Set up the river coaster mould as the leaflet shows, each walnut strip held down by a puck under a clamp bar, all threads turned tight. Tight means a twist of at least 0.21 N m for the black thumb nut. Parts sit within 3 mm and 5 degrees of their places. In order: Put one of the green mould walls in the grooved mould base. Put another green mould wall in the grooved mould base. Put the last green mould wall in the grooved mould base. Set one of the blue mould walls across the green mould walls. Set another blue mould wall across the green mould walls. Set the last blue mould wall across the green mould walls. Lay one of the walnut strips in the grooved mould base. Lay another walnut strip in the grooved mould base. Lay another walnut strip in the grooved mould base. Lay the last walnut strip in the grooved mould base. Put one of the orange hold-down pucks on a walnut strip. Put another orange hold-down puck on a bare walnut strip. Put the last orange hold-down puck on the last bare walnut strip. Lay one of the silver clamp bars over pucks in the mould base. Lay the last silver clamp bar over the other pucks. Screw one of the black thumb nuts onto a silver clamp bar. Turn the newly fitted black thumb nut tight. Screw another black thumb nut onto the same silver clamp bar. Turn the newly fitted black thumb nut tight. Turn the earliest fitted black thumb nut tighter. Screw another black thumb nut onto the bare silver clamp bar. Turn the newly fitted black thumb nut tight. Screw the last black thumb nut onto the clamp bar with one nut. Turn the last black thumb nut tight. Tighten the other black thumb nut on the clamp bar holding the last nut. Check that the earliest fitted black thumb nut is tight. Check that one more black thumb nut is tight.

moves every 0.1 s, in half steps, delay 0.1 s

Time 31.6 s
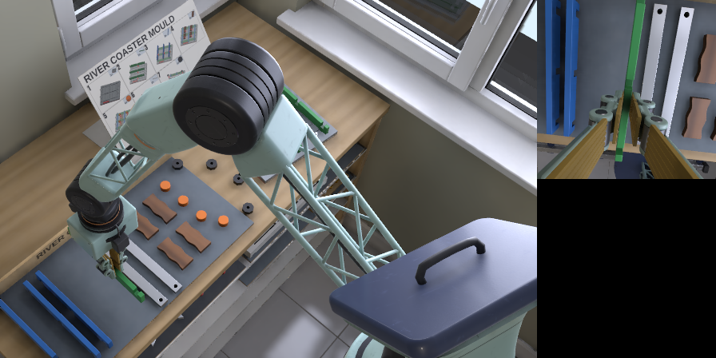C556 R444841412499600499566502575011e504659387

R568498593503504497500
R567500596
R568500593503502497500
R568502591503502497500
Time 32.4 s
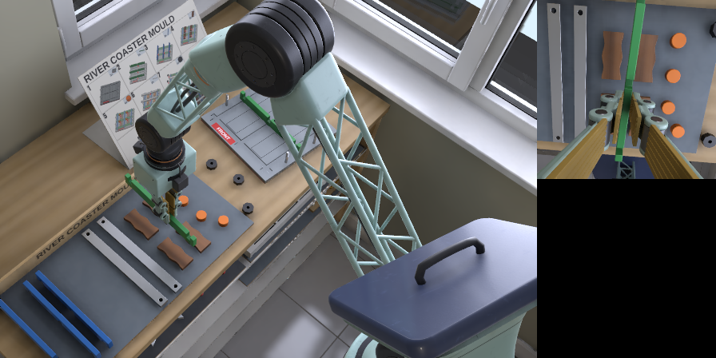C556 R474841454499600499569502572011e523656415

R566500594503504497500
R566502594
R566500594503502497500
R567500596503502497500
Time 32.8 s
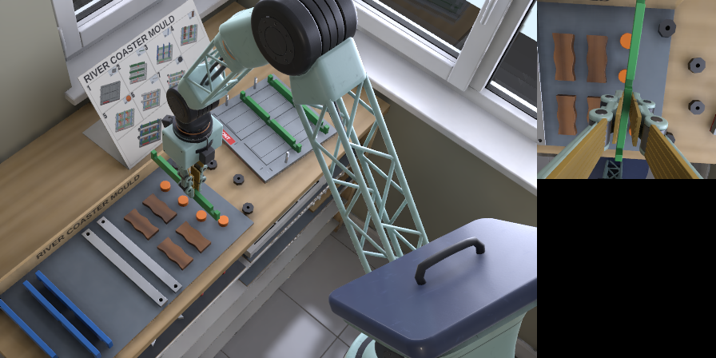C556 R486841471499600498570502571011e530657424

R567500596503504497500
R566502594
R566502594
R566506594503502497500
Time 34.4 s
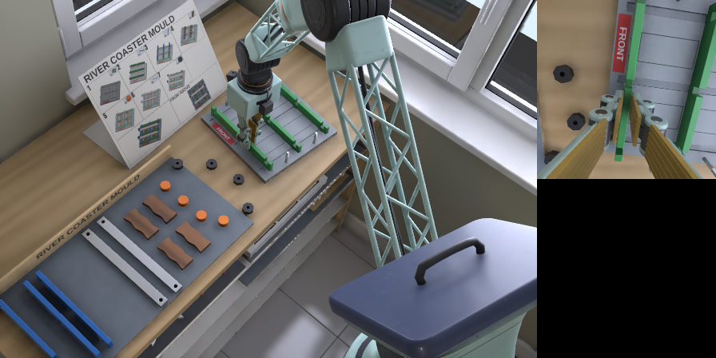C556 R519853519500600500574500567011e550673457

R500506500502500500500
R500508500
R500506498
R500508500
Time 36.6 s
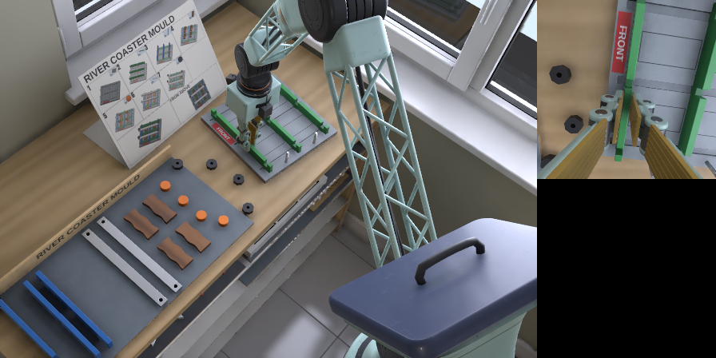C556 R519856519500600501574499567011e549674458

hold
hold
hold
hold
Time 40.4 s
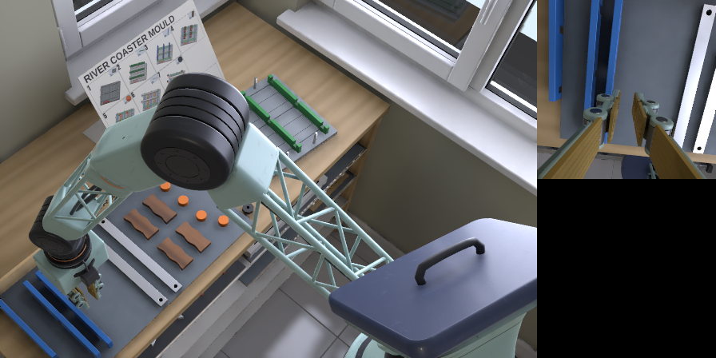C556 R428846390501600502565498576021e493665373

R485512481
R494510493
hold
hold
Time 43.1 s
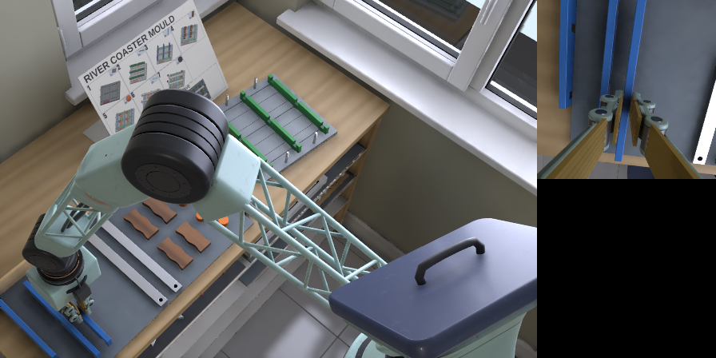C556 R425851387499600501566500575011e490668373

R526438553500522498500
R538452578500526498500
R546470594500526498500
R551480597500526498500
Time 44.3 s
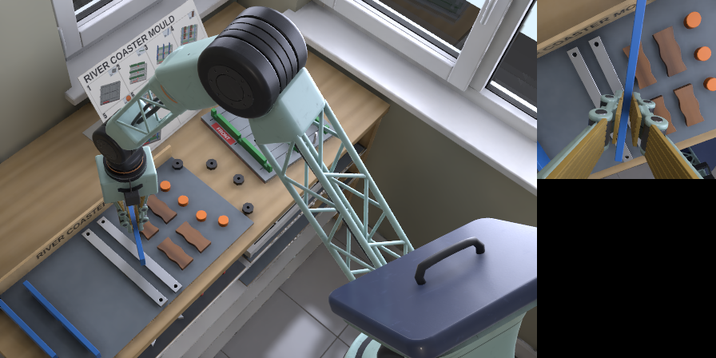C556 R454839444499600499596501526011e513659407

R549502600504526499500
R549500600504526499500
R551500599504526499500
R549500600503528497500
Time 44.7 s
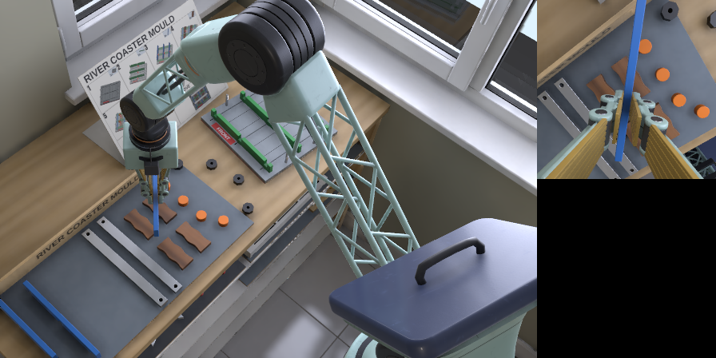C556 R464839465499600499600501507011e520661419

R549502598503528497500
R549500600504526499500
R551502599504526499500
R549500600504526499500
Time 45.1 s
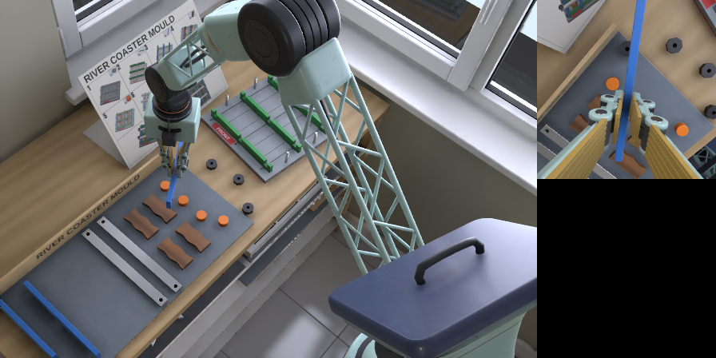C556 R475839486499600499599501487011e527664431

R549502600504526499500
R549500600503528497500
R549502600504528499500
R549502600504526499500
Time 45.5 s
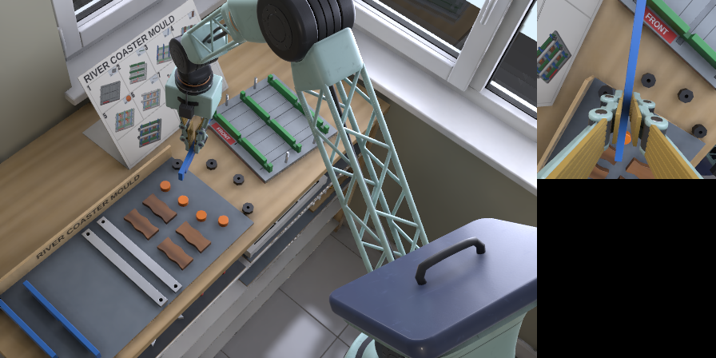C556 R485839507499600498595500467011e534669443

R551500599504526499500
R549500600504528499500
R549502600504526499500
R549500598503526497500
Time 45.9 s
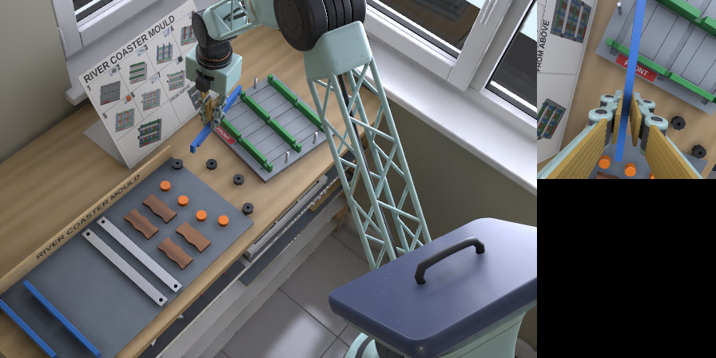C556 R494839525499600498587500451011e539673451

R549502598503526497500
R549500598504526499500
R548504596504526501500
R545506588504524499500
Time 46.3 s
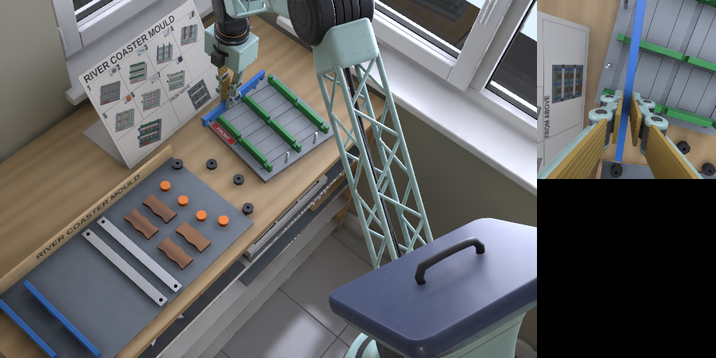C556 R506839548499600498575499434011e547683465

R531520567504520499500
R520530543504514499500
R509534521
R502526508
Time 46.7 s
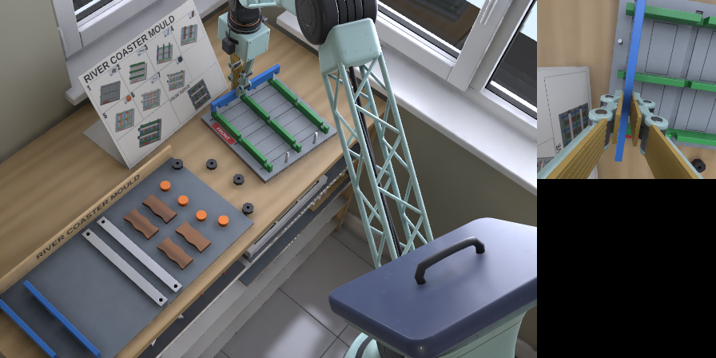C556 R511844559499600498567499426011e550690472

R498516500504500499500
hold
R500498498
hold
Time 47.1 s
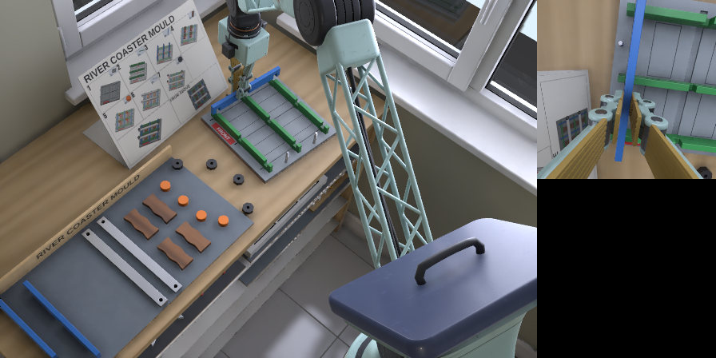C556 R511846559500600500567500426011e549690472

hold
R500504500
R500510500
R498512500
R500512500
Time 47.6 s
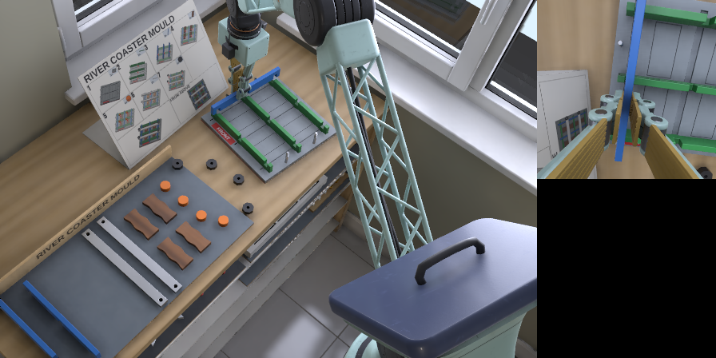C556 R511848559500600500567500426011e549691473

R500510500
R500510500
R500510500
R500512500
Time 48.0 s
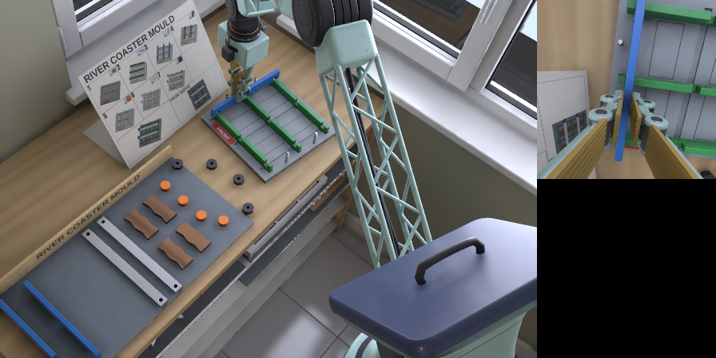C556 R511850559500600500567500426011e548693474

R500512500
R500512500
R500512500
R500512500
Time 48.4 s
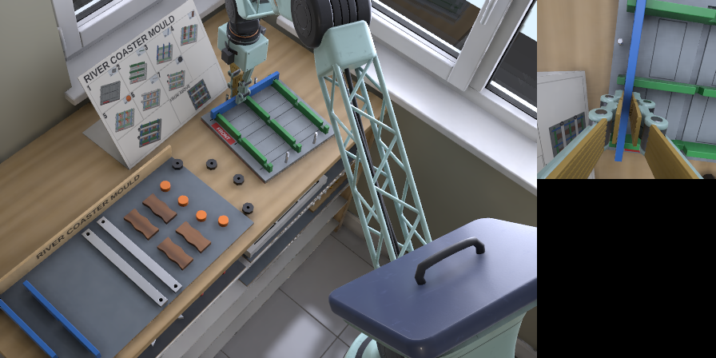C556 R511852559500600500567500426011e548694474

R500510500
R500510500
R500512500
R500512500
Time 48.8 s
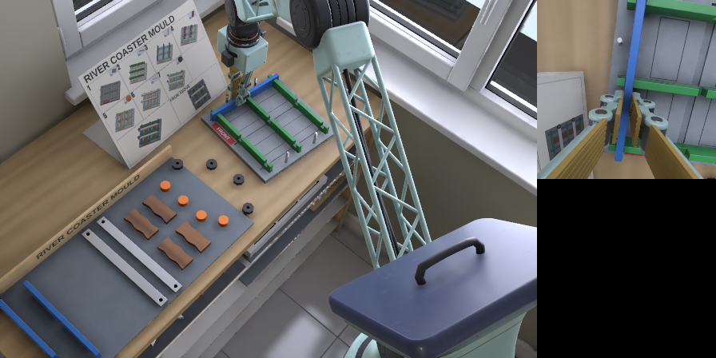C556 R511855559500600500567500426011e548696475

hold
hold
hold
hold
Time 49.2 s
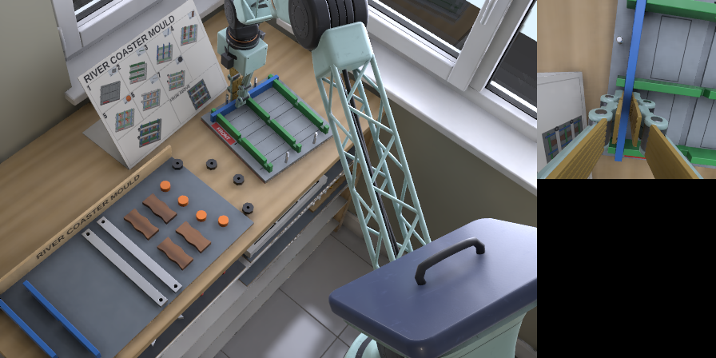C556 R511856559500600500567500426011e547696475

hold
hold
R500500500
hold
hold
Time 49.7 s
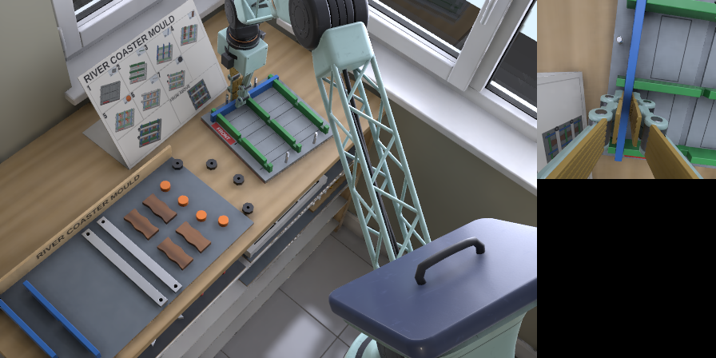C556 R511856559500600500567500426011e547696475

hold
R500500502500500500510
hold
R500500500
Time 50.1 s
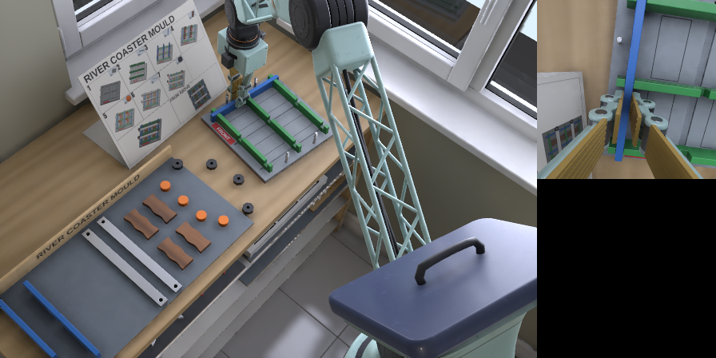C556 R511856559500600500567500426012e547696476

hold
hold
hold
R500484500
R500464500
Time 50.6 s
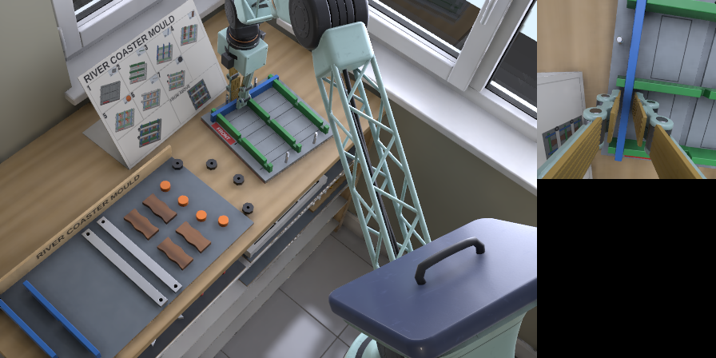C556 R511856559500600500567500426022e548695475

R499446496
R495446489500496498500
R479458462498488498500
R463474428498480498500
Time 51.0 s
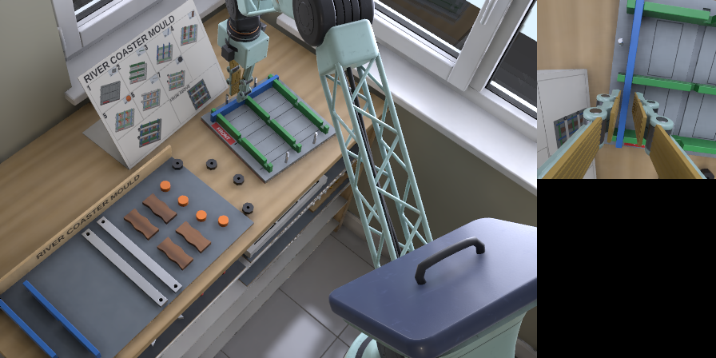C556 R510845557500600501569501427022e548688470

R451490409500474498500
R446496399500472500500
R446498397498472500500
R448498397498472498500
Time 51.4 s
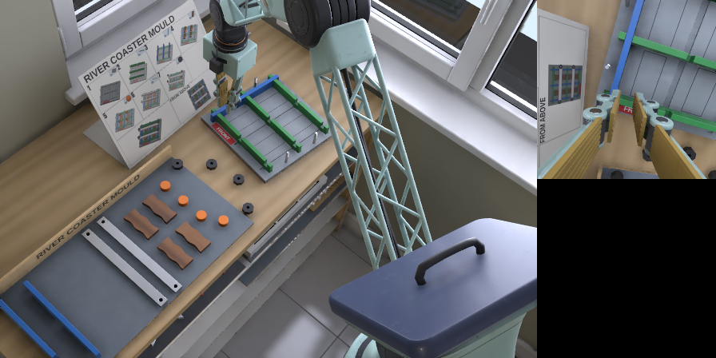C556 R501843540500600501580501440022e543680461

R446500397498472498500
R446500397496472501500
R446500399496474501500
R448500397496474499500
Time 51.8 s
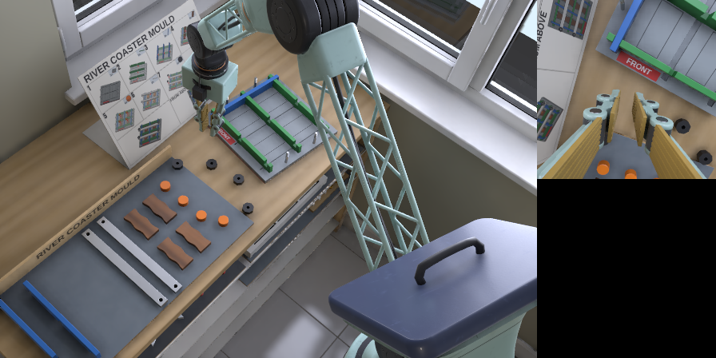C556 R489843516500600502591501459022e534672446

R446500397496472499500
R446498397496472501500
R446500399496472501500
R446500397496472501500
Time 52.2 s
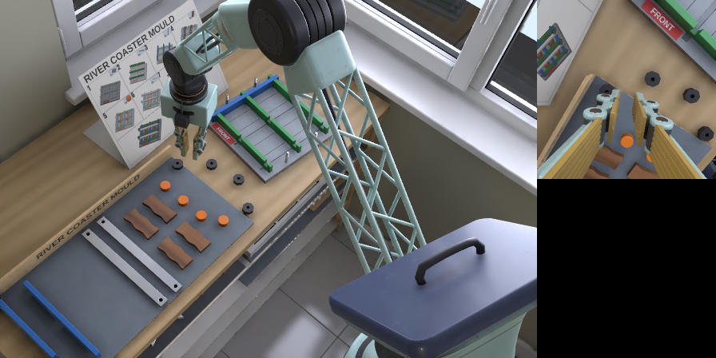C556 R478843494500600502598500479022e526667434

R446500397496474501500
R446500397496474501500
R446502399496472501500
R446500397496472501500
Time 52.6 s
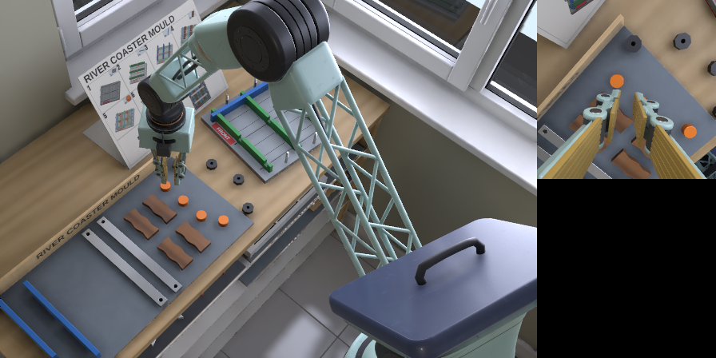C556 R467843472501600502600499499022e518664422

R446498397496472501500
R446500397496474501500
R446500399496474501500
R446500399496472501500
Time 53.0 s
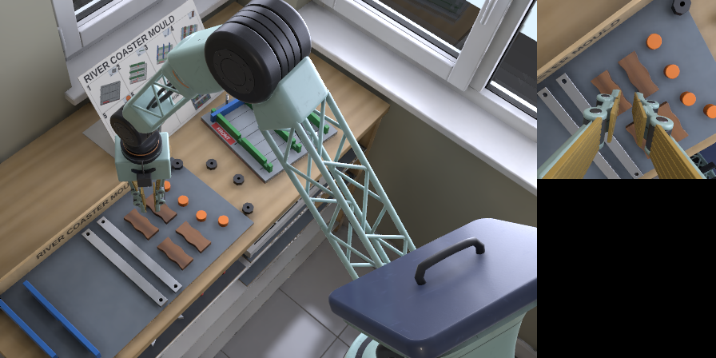C556 R456843450501600502598499519022e511662409

R446500397496472501500
R446500397496472501500
R446502397496472501500
R446502397496472501500
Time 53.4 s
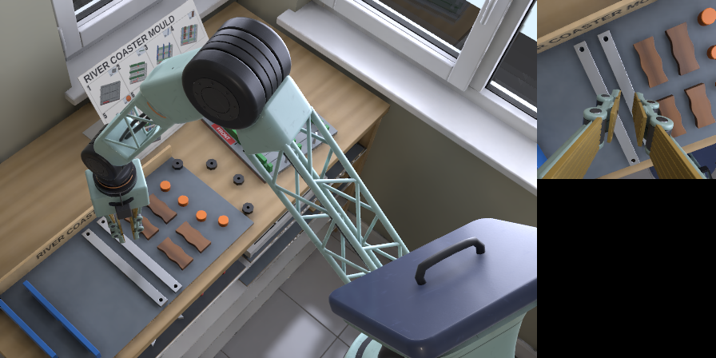C556 R444843429501600502592499539022e504662396

R444500398497474503500
R444500398497474503500
R446500397496472501500
R446502397496472501500
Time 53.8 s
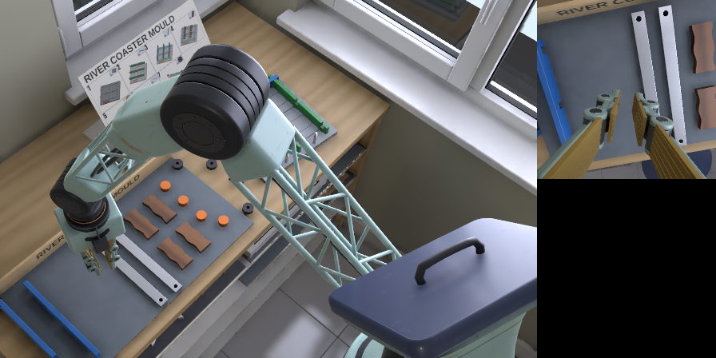C556 R433843407500600502583499556022e498663382

R447502401496474501500
R450504407497476503500
R458512423497478503500
R468518440496482501500
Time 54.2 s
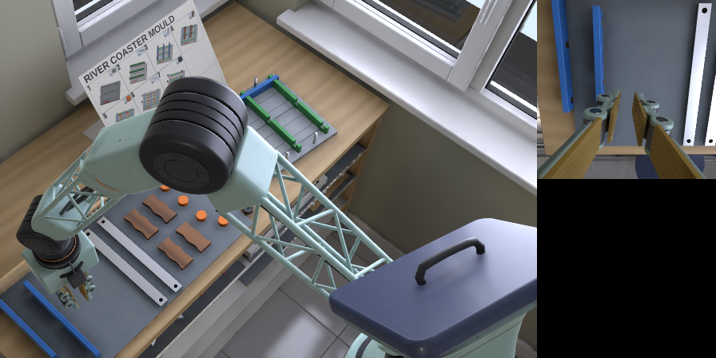C556 R423844387501600502571498571022e492665370

R479524462496488501500
R488524482497494503500
R497514495497496503500
hold
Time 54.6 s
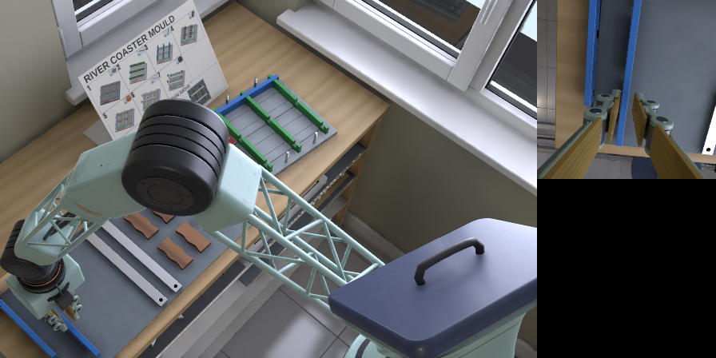C556 R419848380501600501565499576022e488668368

hold
hold
R498510500
R498522500
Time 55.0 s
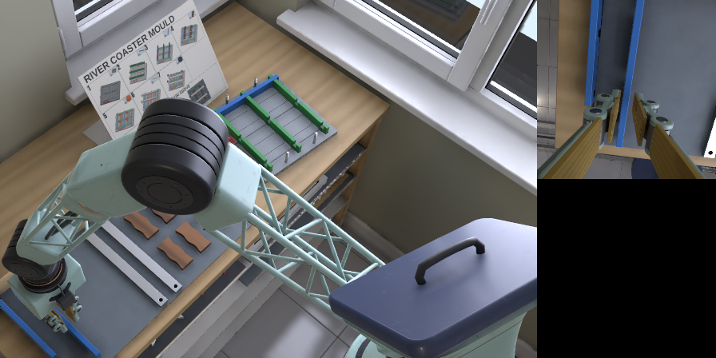C556 R419848380500600500564500577022e488669368

R500534500
R502538500
R500532500
R500520500
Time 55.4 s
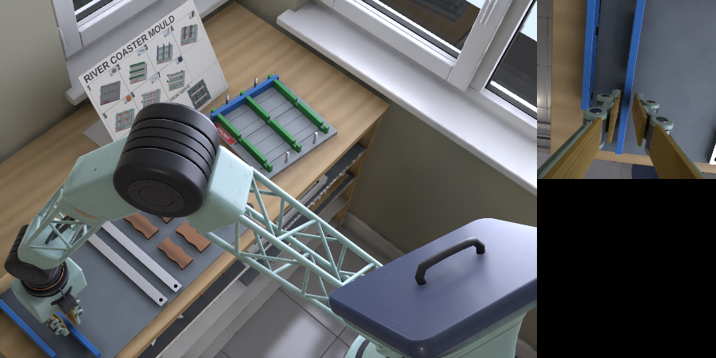C556 R419855380500600500564500577022e484673369

R500510500
R500504500
hold
hold
